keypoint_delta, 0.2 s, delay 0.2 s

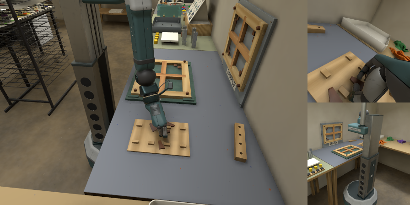R 50 552 507, 26 97 2, 9 0 -100, 7, tips 17 28 107, 19 56 107, 6 44 66. Base. Camera 1366, 1 62 79, 100 -1 0

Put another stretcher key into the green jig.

R500483500500500495500500504t500501499i500498499m500500500 B500500500
